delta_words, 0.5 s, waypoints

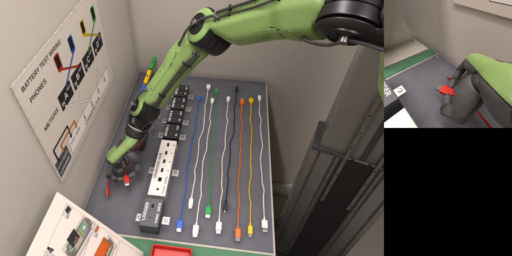R -192 786 529, 17 90 -41, -94 2 -34, 4, tips 18 33 106, 18 60 107, 6 45 62, -10 43 55. Base. Camera 824, 0 73 69, 100 0 0

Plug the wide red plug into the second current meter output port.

R left 25 up 54 near 10 tipnear 7 ccw 18 tipleft 9 close 4t501507496i501493496m500499501r500499501
